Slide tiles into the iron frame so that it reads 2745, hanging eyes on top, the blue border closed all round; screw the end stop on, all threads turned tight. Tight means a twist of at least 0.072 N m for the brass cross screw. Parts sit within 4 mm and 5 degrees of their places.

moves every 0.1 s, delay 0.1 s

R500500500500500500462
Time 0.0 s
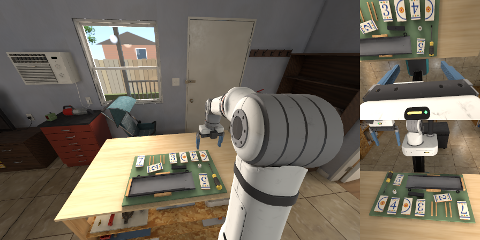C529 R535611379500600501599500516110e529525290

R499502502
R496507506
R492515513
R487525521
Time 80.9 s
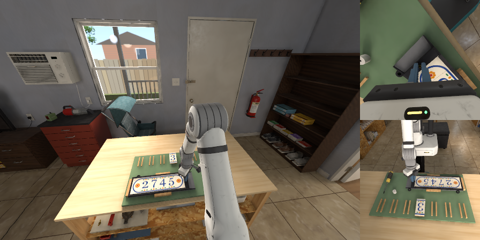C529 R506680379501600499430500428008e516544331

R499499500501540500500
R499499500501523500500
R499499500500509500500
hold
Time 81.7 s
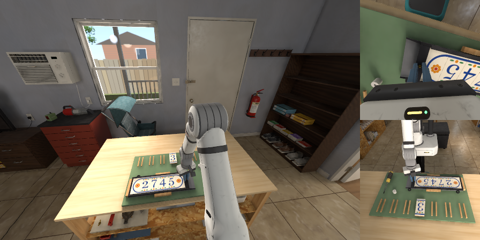C529 R505680380501600500417501444015e516543330

R500500500500443501500
R501500500500436501500
R500500500500435500500
R500500500499435500500
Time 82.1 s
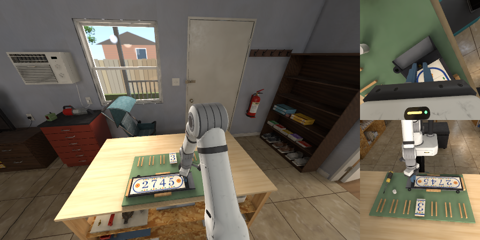C529 R506680380500600501485501401015e516543330

R500500500499435500500
R500500500499434501500
R500500500500434501500
R500499500500435501500
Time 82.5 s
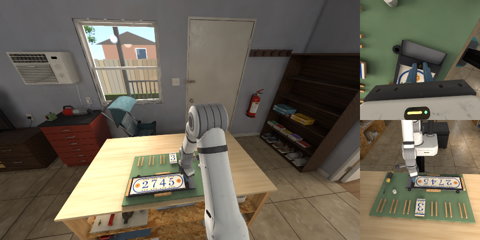C529 R506680380500600500568500427015e516543330

R500499500500435500500
R500500500500435500500
R500500499500435500500
R500500499499435500500
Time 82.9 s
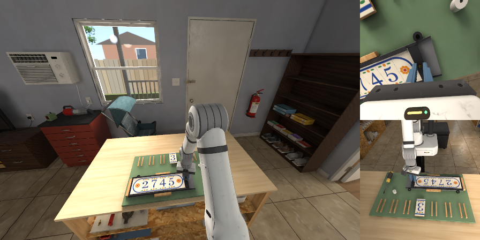C529 R505680380500600500600500507015e516543330

R500499500499434500500
R500500500500434501500
R500500500500435501500
R500500500500435500500
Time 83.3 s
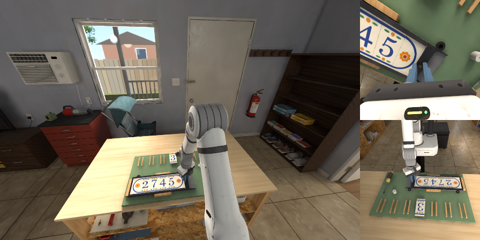C529 R505680379500600500565500576015e516543330

R500500500500435500500
R500500500500435500500
R501500500500435501500
R500499500500435500500
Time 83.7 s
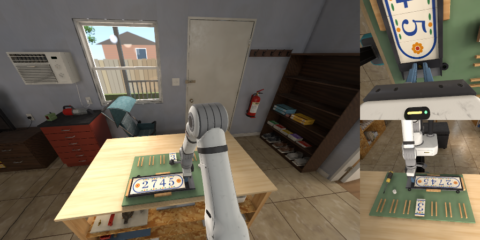C529 R505680380500600500482500598015e516543330

R500500500499435500500
R500500500499434500500
R500500500500436501500
R500499500500447501500
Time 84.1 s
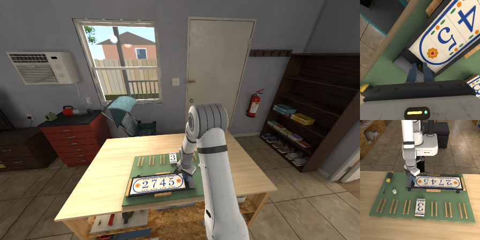C529 R506680380500600500411501546015e516544331

R500499499500462500493
R500500500500491500500
R500500500500518500500
R500500500500543500500
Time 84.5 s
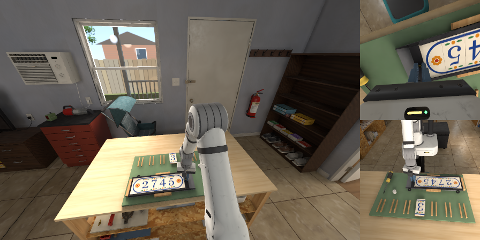C529 R506680380500600500402500517008e516543330

R500500500500557500500
R500500500501564500497
R500500500501565499500
R500500500500565499500
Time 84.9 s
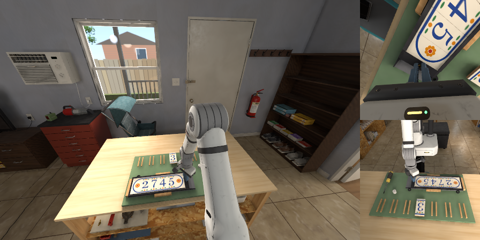C529 R506680380500600500437499578008e516543330

R500500500500566500500
R500500500500566500500
R500500500500565499500
R500500500500565499500
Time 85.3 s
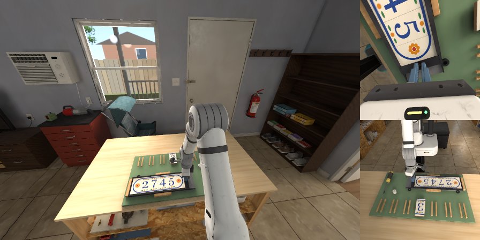C529 R505680380500600500522500598008e516543330

R500500499500565500500
R500500499500565500500
R500500499500565500500
R500500499500566499500
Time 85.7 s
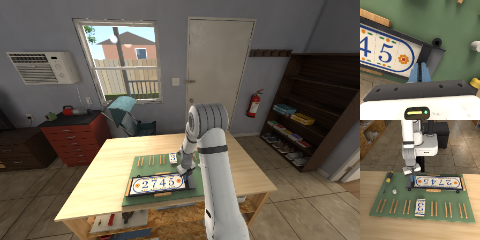C529 R506680380500600500594500534008e516543330

R500500499500566500500
R500500499500565500500
R500500499500565500500
R499500499500565500500
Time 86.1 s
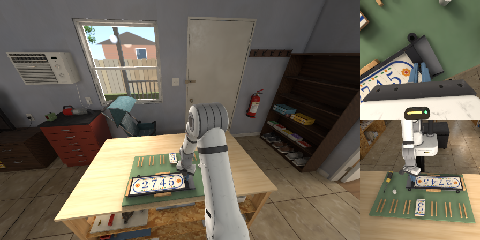C529 R506680380500600500585500447008e516543330

R499500499500565500500
R499500499500565500500
R499500499500566499500
R499500499500566500500
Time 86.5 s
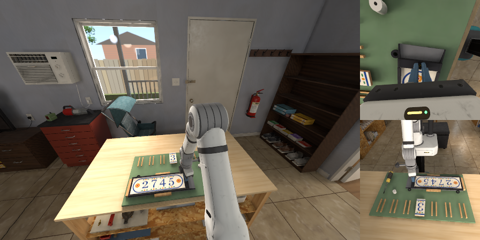C529 R506680380500600500512500401008e516543330

R499500500500565500500
R499500500500565500500
R499500500500563500500
R499500500501553500500
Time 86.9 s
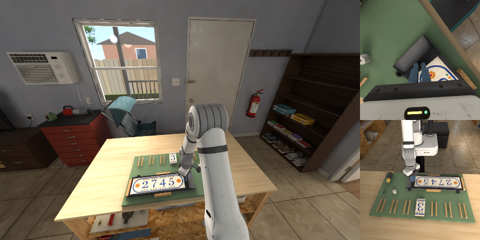C529 R506680380500600500430500428008e516543331

R499500500501540500500
R499500500500523500500
hold
hold
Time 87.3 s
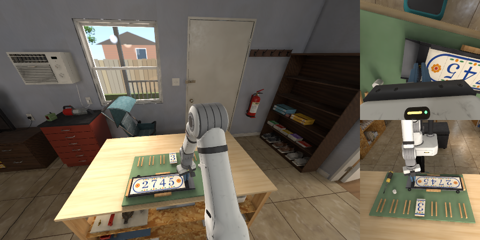C529 R506680379500600500409500460008e516543330

hold
R499500500500487500507
R499500500500471500500
R499500500500454500500
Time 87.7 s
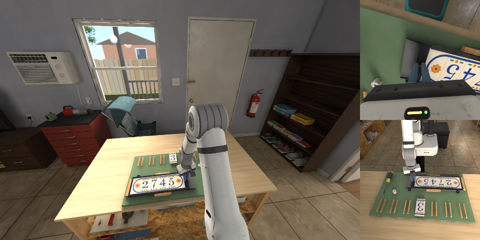C529 R505680379500600500417500445012e516543330

R500500500500442501500
R501499500500436501500
R501499500500435501500
R500500500500435500500
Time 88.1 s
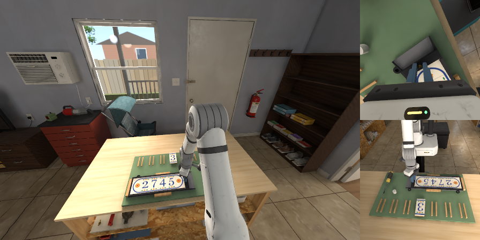C529 R506680380500600500474500404015e516543330

R500500500499434500500
R500500500499434500500
R500500500500435501500
R500500500500435501500
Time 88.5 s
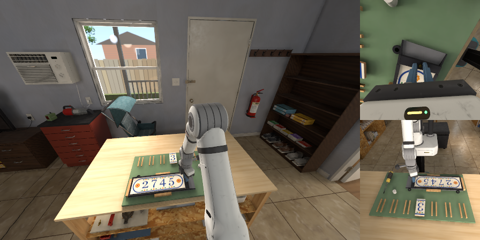C529 R506680380500600500568500427015e516543330

R500499500500435500500
R500499500500435500500
R500500500500435500500
R500500500499435500500
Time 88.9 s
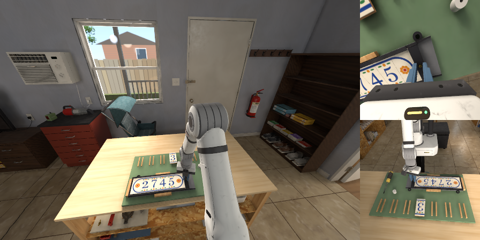C529 R506680380500600501600500507015e516543330

R500500500499434500500
R500500500500434500500
R500500499500435501500
R500500499500435501500
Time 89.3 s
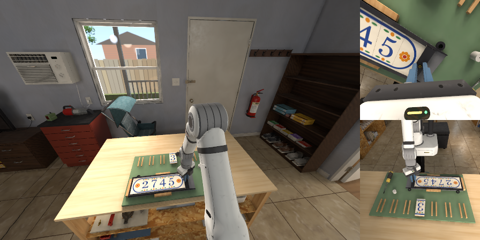C529 R505680380500600500556500583015e516543330

R500500500500435500500
R500500500500435500500
R500499500500435500500
R500499500499435500500
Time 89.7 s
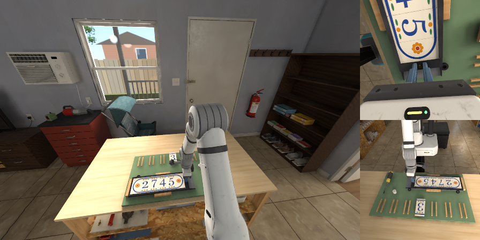C529 R505680379500600500471500596015e516543330

R500500500500435500500
R500500500500434501500
R500500500500436501500
R500499500500447500500
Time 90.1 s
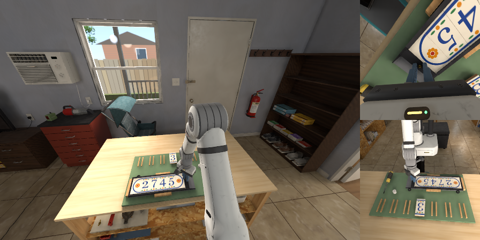C529 R506680380500600500407500537015e516543330

R500500500500462500493
R500500500500490500500
R501500500500518500500
R500500500500544500500
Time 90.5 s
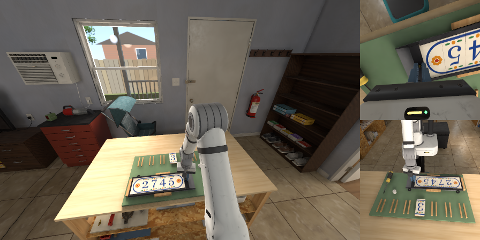C529 R505680380500600500401500511008e516543330

R500500500500558500500
R500500500500564500500
R500500500500565499500
R500500500500565499500
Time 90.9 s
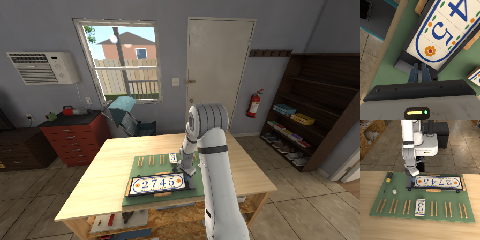C529 R506680380500600500446500584008e516543330

R500500500500565499500
R500500500501565500500
R500500500501565500500
R500500500500566500500
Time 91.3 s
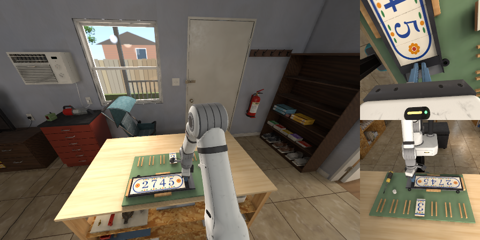C529 R506680380500600501521499598008e516543331

R500500500500566500500
R500500500500565499500
R500500500500565499500
R500500500500565500500
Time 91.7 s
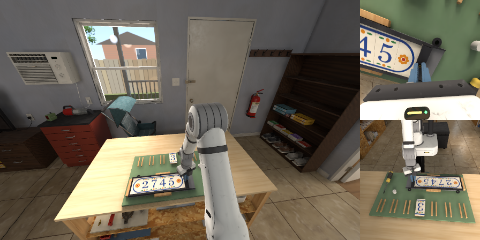C529 R506680380501600500590499544008e516543331

R500500500500565500500
R500500500500565500500
R500500500500566500500
R500500500501566499500
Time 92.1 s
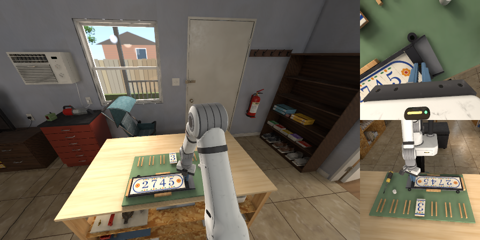C529 R506680380500600500590500457008e516544331

R500500500501565499500
R500500500500565500500
R500500500500565500500
R500499500500565500500
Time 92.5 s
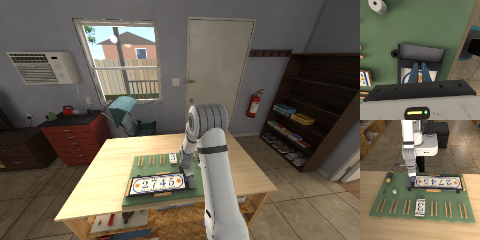C529 R506681380500600500523500403008e516544331

R500499500501565499500
R500499500501566499500
R500500500500564499500
R500500500500553500500
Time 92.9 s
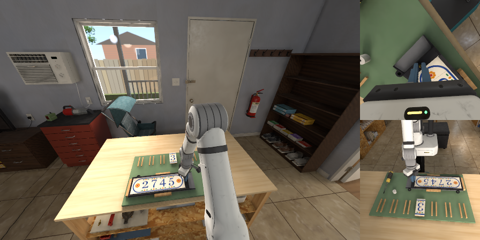C529 R506681380500600500430500429008e516544331

R500499500500540500500
R500499500501522500500
R500499500500509500500
hold
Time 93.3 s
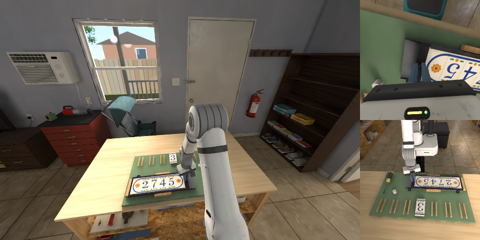C529 R506681380500600500409500459008e516543331

R500499500500500500500
hold
hold
R500499500500487500507
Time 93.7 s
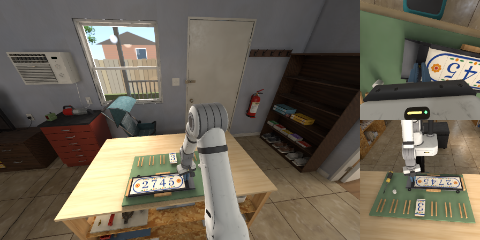C529 R506681380500600500409500459008e516544331

R500499500500472500500
R500499500500458500500
R500500500500450500500
R500500499500445500500
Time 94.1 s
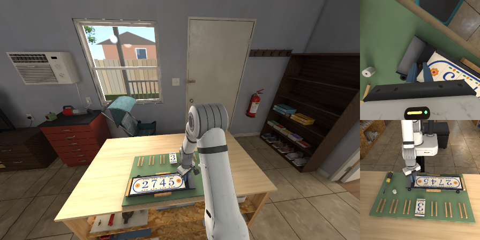C529 R506680380500600500433500426015e516543330

R500500499500444501500
R500500500499444501500
R500500500499444500500
R500500500500444500500
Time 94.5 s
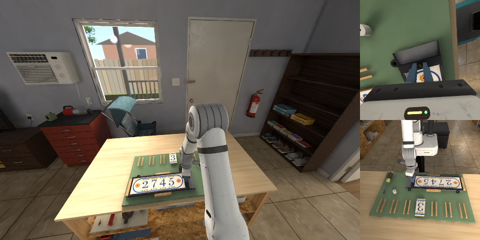C529 R506681380500600500513500401015e516544331

R500500499500444501500
R500500500500444501500
R500500500500444500500
R500499500500444500500
